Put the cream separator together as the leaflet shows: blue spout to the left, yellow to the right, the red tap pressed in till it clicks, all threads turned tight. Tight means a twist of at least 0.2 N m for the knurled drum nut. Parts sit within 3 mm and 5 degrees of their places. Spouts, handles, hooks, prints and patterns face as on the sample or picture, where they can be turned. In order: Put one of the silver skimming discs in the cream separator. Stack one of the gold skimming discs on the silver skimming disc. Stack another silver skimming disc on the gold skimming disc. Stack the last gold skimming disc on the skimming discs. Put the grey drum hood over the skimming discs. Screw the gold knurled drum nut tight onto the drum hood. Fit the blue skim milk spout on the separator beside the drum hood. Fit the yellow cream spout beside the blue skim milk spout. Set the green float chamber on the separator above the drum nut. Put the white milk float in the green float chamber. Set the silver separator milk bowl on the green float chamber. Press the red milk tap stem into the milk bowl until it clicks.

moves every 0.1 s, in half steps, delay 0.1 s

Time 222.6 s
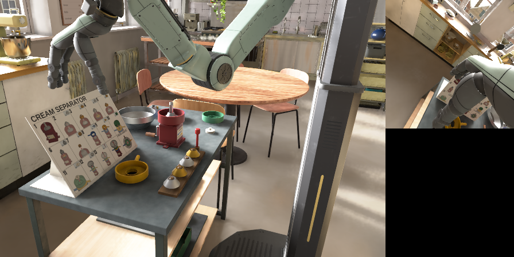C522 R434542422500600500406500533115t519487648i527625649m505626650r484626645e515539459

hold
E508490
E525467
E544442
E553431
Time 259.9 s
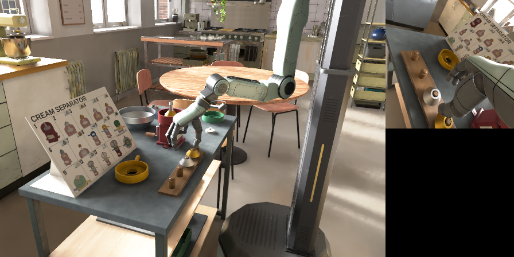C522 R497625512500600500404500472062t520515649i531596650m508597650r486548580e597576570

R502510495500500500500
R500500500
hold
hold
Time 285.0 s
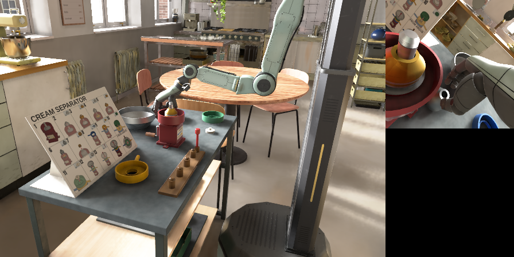C522 R469628598500600500400500506038t520528648i531585650m508585650r486548579e581574575

R500520500
R502516499
R500510500t500502500i500498500m500498500
Rt500505500i500495500m500495500
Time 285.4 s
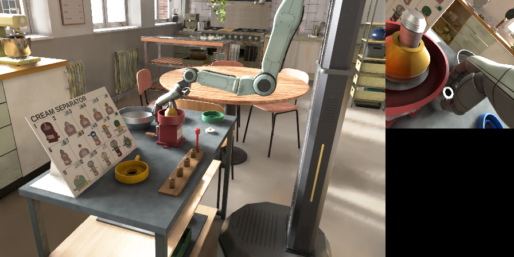C522 R469632598500600500400500506037t520528648i531584650m508584650r486548579e582574575

R500500500500502500500i500495500
Rt500504500i500495500m500495500
Rt500503500i500495500m500495500
R500500500500498500500t500503500i500495500m500495500
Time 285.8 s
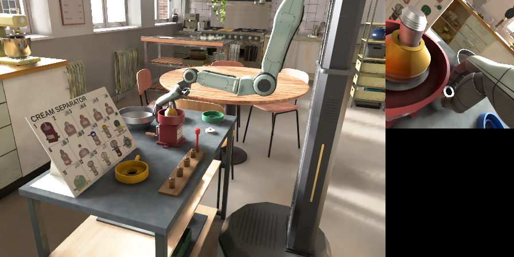C522 R469632598500600500400500507026t520533649i531577650m508578650r486548579e582574575

Rt500499500i500494500m500500499
Rt499500500i500499500m500499500
Rt500506499i499498499m500496499r500500499
Rt501512497i499497498m500494498r500500496
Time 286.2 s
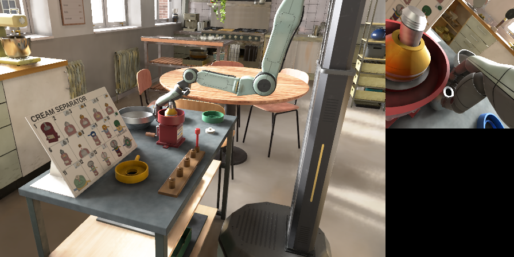C522 R469632598500600500400500506024t519532649i531575650m508577650r486548579e582574575

Rt501510498m500496498
Rt501510498i499496499m500495498r500500496
Rr500500497
R501498502t501510498m500494498r500500497
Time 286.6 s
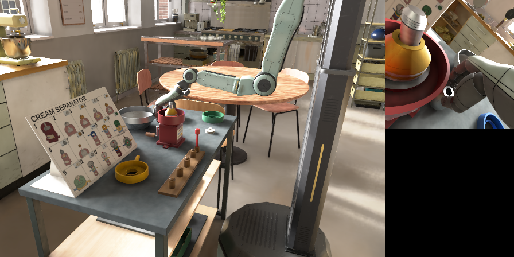C522 R469632598500600500400500506023t520534649i531575650m508577650r486548575e582574575

R498486511500502500500r500501497
R493466522i500495499r500501497
R489440528500504500500t501511497r500501497
R490418529500506500500t501512497i499494498m500493498r500501497
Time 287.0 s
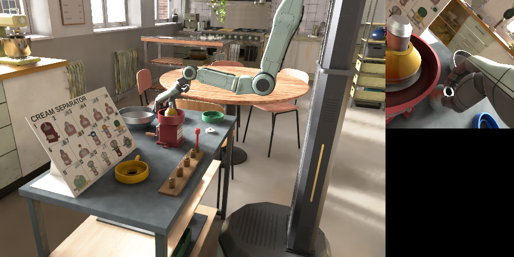C522 R468625602500600500400500508023t520534649i531575650m508577650r486550570e580574576

R493404522502506499500t501514496m499492497
R495398510500506500500r500501498
R499396498499506498500r500502499
R504398488499506498500t501513497
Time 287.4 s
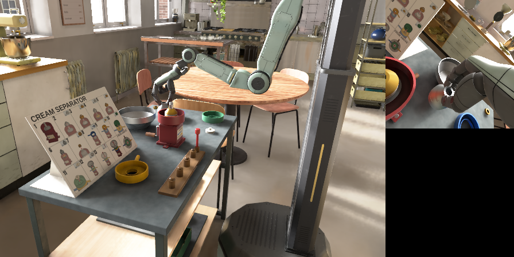C522 R467603605500600500401500513022t520535648i531575650m507577650r486551567e575573578

R507402474500506500500
R512408457500506500500
R518422440499506498500
R524434425499506498500
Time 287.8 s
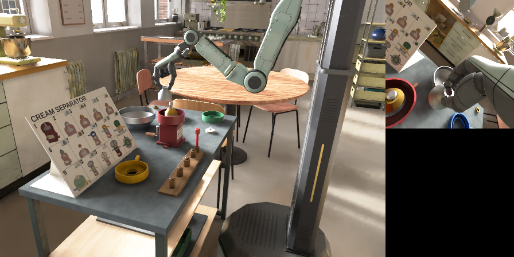C522 R470583596499600500402499518022t520534648i531575650m507577650r486552567e571572577

R526450416499506498500
R529464410499504498500
R528482413499504498500
R524498425499504498500
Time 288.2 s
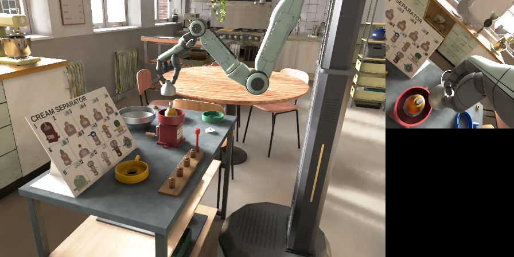C522 R476575577500600500402500522022t520534648i531575650m507577650r486552567e573573572

R516516451499504498500
R508526476
R503520490
R501506497498500501500
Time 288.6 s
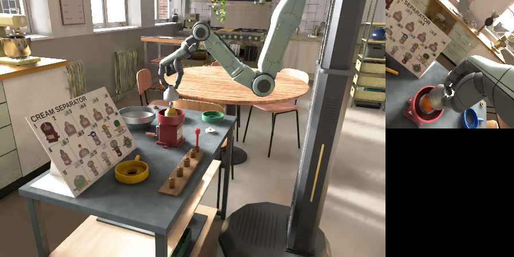C522 R478579570500600500403500524022t520534648i531575650m507577650r486552567e577574570

R500500500
hold
R500502500
R500510500503500501500
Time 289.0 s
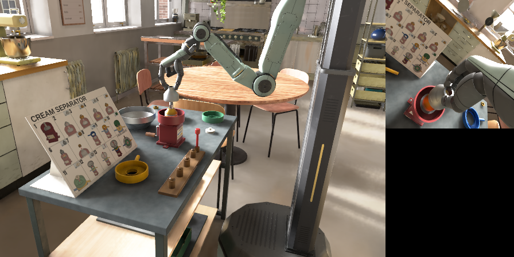C522 R478579570500600500403500524022t520534648i531575650m507577650r486552567e577574570

R499522498
R499534498
R500540500501500502500
R500540500
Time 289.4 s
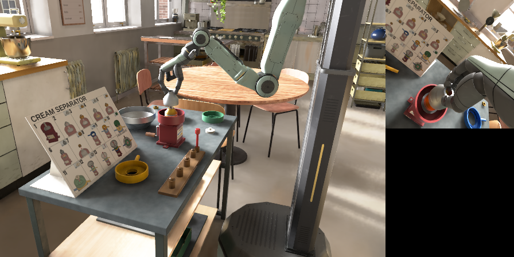C522 R478586570499600501403499524022t520534648i531575650m507577650r486552567e582574570

R502542499t500513496
R500540500
R500540500
R500532500
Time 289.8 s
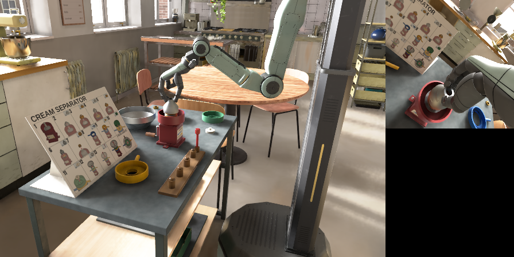C522 R478594570499600501403499524022t520534648i531575650m507577650r486552567e586575570

R500522500
R500514500
R500512500t500510498i499496499m500494498
Rt500503499i500499499m500498499
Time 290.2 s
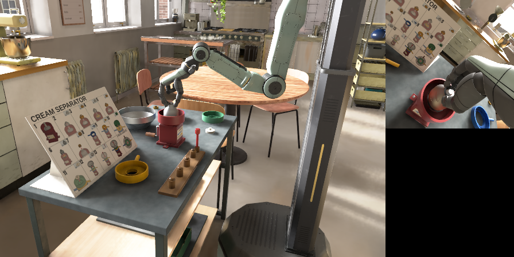C522 R478600570499600501403499524022t519534648i531575650m507577650r486552567e588575570

Rt500499500i500501500m500501500
hold
Ri500501500m500501500
Rt500499500i500501500m500501500
Rt500497500i500503500m500503500
Rt500493500i500508500m500507500r500498503
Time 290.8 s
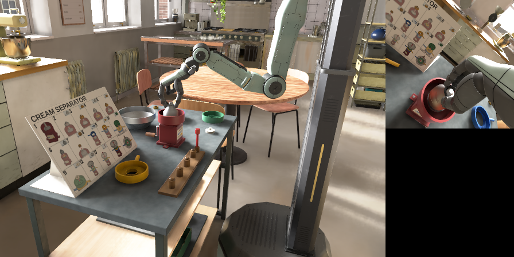C522 R478600570499600501403499524028t519531648i531577650m507579650r486552567e588575570

Rt500493500i500509500m500507500r500497507
R501486502502502499500t500496500r500497508
R500466504t500499500m501502500r500499507
R494458524500504500500i500501500r500500505
